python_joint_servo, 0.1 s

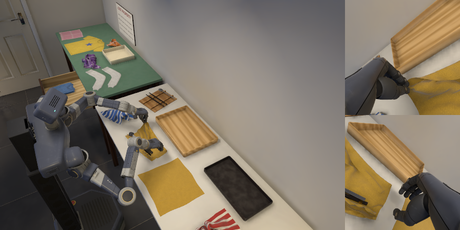R joints 48 65 -72 107 40 -77 39, 548 -161 909, 15 3 -99, 98 16 15, 35, tips 15 22 124, 21 72 125, 4 72 125, -12 72 122, -28 75 109. L joints 35 81 -84 89 44 -71 60, 617 139 898, 12 0 -99, -99 -5 -12, 0, tips 15 -39 126, 21 -51 126, 5 -48 126, -12 -46 122, -27 -49 109. Torso joints 485. Base. Camera 109 -1142 2159, 38 65 -66, 86 -50 0
right.servo_j([0.834, 1.136, -1.250, 1.863, 0.707, -1.346, 0.673])
right.gripper.move(0.035)
right.move_thumb(0.015, 0.022, 0.124)
right.move_index(0.021, 0.072, 0.125)
right.move_middle(0.004, 0.072, 0.125)
right.move_ring(-0.012, 0.072, 0.122)
right.move_little(-0.028, 0.075, 0.109)
left.servo_j([0.617, 1.416, -1.465, 1.554, 0.761, -1.244, 1.048])
left.gripper.move(0.000)
left.move_thumb(0.015, -0.039, 0.126)
left.move_index(0.021, -0.051, 0.126)
left.move_middle(0.005, -0.048, 0.126)
left.move_ring(-0.012, -0.046, 0.122)
left.move_little(-0.027, -0.049, 0.109)
torso.move(0.485)
base.move(0.000, 0.000, 0.000)

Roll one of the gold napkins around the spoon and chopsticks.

right.servo_j([0.812, 1.099, -1.281, 1.846, 0.621, -1.297, 0.702])
right.move_ring(-0.012, 0.073, 0.122)
right.move_little(-0.027, 0.075, 0.109)
left.servo_j([0.652, 1.422, -1.452, 1.586, 0.779, -1.216, 0.994])
left.move_thumb(0.017, -0.059, 0.119)
left.move_index(0.020, -0.043, 0.123)
left.move_middle(0.005, -0.043, 0.123)
left.move_little(-0.027, -0.050, 0.109)
